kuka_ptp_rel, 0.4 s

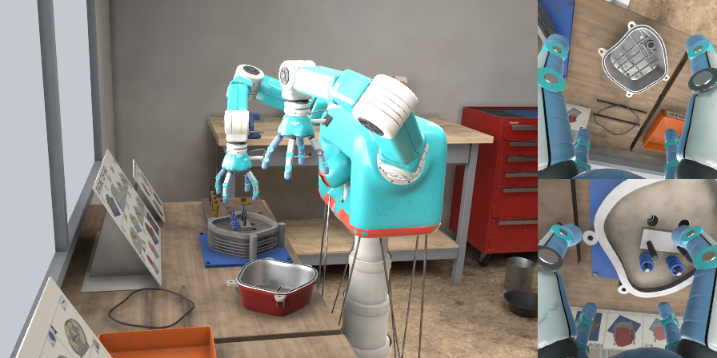R joints 107 44 -94 109 107 -72 29, 394 -92 976, -1 -1 -100, 61 80 -2, 107, tips 0 -61 123, 60 0 123, 0 60 124, -60 0 123. L joints 115 81 -76 129 -53 93 -132, 299 240 1140, -1 1 -100, -90 43 1, 126, tips 0 73 123, 73 0 123, 0 -73 123, -73 0 123. Torso joints 430. Base. Camera 600 1528 1469, -18 -95 -26, -98 17 3

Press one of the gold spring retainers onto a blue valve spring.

R: PTP_REL {A1 -0.96, A2 10.63, A3 -2.66, A4 11.82, A5 -3.36, A6 2.46, A7 1.99}
R: GRIP(80.2)
R: SET_thumb({thumb_x 0.0, thumb_y 13.5, thumb_z -0.2})
R: SET_index({index_x -15.3, index_y 0.0, index_z -0.3})
R: SET_middle({middle_x 0.0, middle_y -16.6, middle_z 0.1})
R: SET_ring({ring_x 15.2, ring_y 0.0, ring_z -0.3})
L: PTP_REL {A1 0.11, A2 0.07, A3 0.07, A4 -0.10, A5 0.13, A6 0.14, A7 -0.07}
SET_torso({t1 -1.1})
